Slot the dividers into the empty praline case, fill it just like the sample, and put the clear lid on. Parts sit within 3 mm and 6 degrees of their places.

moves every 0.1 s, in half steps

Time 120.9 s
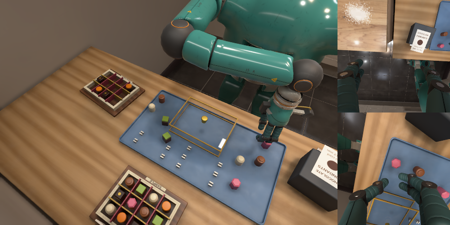C553 R571635332499600500486500401021t500480646i512518646m488518647e503574365 L649579298500600500414500552126t500575645i512426647m488426647e702555337

R551528481
R528524489
R511514494
R502506499
hold
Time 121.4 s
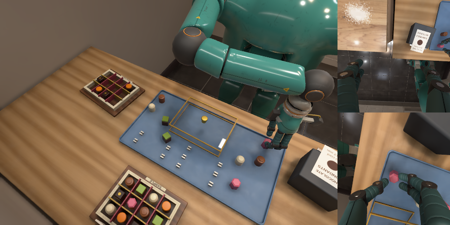C553 R577639330499600500486500401021t500480646i512518646m488518647e511577362 L649579298500600500414500552126t500575645i512426647m488426647e702555337

hold
R500504500t500498500i500503501m500503500e498496501
R500508500e500496500
R500514500i500502500m500502500
R500518500
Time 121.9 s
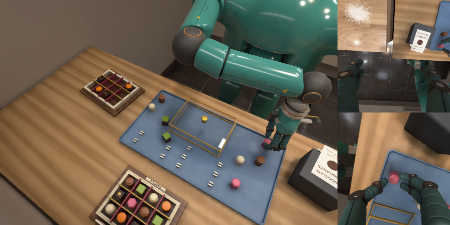C553 R577641330500600500486500401026t500478646i512520647m488521647e511577362 L649579298500600500414500552126t500575645i512426647m488426647e702555337

R500516500
R500510500
R500506500
hold
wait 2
Rt500507499i500495500m500494500
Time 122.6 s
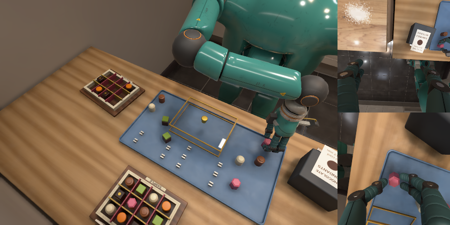C553 R577643330500600500486500401026t500478646i512520647m488521647e511579362 L649579298500600500414500552126t500575645i512426647m488426647e702555337

hold
Ri500495500
Rt500501499i500499499m500498499
Rt500504498i500497498m500496498
Rt500508497i500495498m500494498
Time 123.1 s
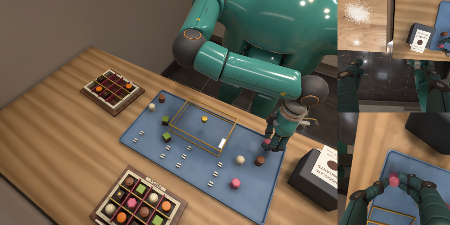C553 R577643330500600500486500401019t500482646i512518647m488517647e511579362 L649579298500600500414500552126t500575645i512426647m488426647e702555337

Rt500510497i500494499m500493498
Ri500494499
R500494500t500508497i500494498
R500482500m500493497
R490464503
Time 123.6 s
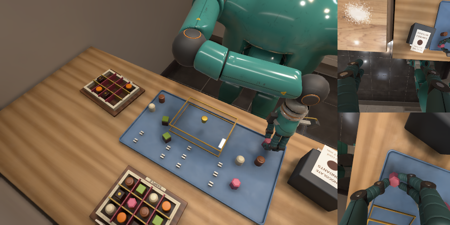C553 R577642330500600500486500401017t500484645i512517646m488517647e511578362 L649579298500600500414500552126t500575645i512426647m488426647e702555337

R477448508
R454444516
R428452526
R409462530
R402470533e417482552
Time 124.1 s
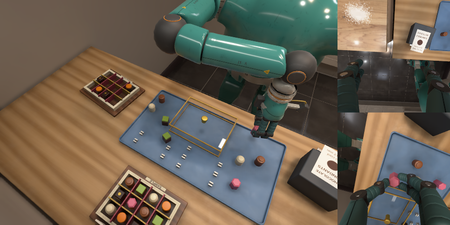C553 R565630334500600499486499401016t500483645i512517646m488517646e497572369 L649579298500600500414500552126t500575645i512426647m488426647e702555337

R400478534e416482562
R400484534
R398488535
R398494535
R397494534
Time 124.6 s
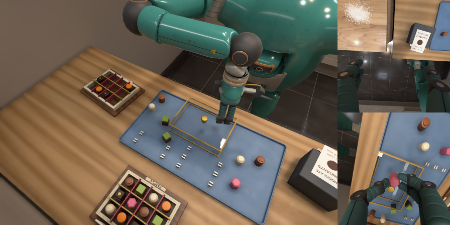C553 R535625344500600499486499401016t500483645i512517646m488517646e475569387 L649579298500600500414500552126t500575645i512426647m488426647e702555338

R398496535
R398498535
R398500535e454494591
R398500535e463490591
R398502535e469494590
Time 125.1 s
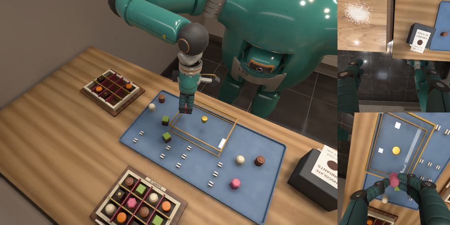C553 R508624354500600500486500401016t500483645i512517646m488517646e461569411 L649579298500600500414500552126t500575645i512426647m488426647e702555338

R396504534e477496588
R396506534
R398506535
R398506535
R398508535
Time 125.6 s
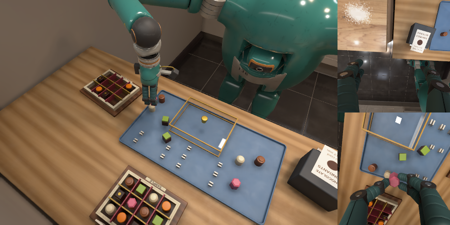C553 R480626363500600500486500401016t500483645i512517646m488517646e457568434 L649579298500600500414500552126t500575645i512426647m488426647e702555338

R398510535
R398514535500498500500
R398516535
R405516534
R416518530501500502500
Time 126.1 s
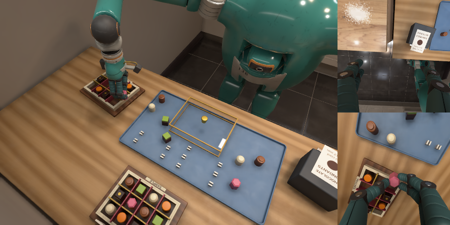C553 R453629373500600500487500401016t500483645i512517646m488517646e457568447 L649579298500600500414500552126t500575645i512426647m488426647e702555338

R436518521e502496512
R459518513
R479512507
R491508505
hold
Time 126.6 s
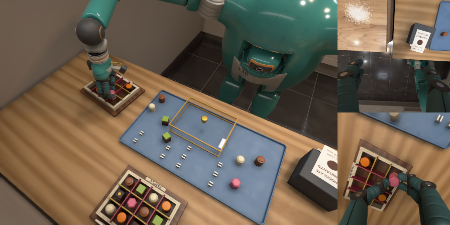C553 R443633376500600500487500401016t500483645i512517646m488517646e458568448 L649579298500600500414500552126t500575645i512426647m488426647e702555338

hold
hold
R500504500500498500500t500506498i500496499m500495499
R500510500500496500500t500505498m500496499
R500522500500494500500t500504499i500497499m500497499
R502532499500494500500t500503499i500497499
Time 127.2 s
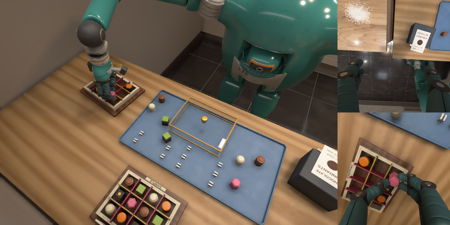C553 R443635376499600500488500401017t500483645i512517646m488517647e457568448 L649579298500600500414500552126t500575645i512426647m488426647e702555338

R502530499i500498499m500497499
R500520500t500503499
R500510500
hold
hold
